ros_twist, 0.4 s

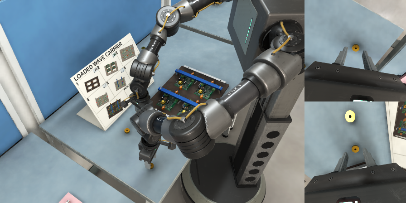R 523 54 49, 0 0 -100, 71 -71 0, 45. L 484 302 50, 0 -1 -100, 42 91 -1, 45. Base. Camera 476 909 1049, 0 -69 -73, -100 1 -1

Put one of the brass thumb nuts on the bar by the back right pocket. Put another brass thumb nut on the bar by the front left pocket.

right_twist: {linear: {x: 0.000, y: -0.001, z: -0.062}, angular: {x: 0.00, y: -0.01, z: 0.00}}
right_gripper: {position: 0.005}
left_twist: {linear: {x: 0.000, y: 0.000, z: -0.061}, angular: {x: 0.00, y: -0.01, z: 0.00}}
left_gripper: {position: 0.005}
cmd_vel: {linear: {x: 0.000, y: 0.000}, angular: {z: 0.000}}
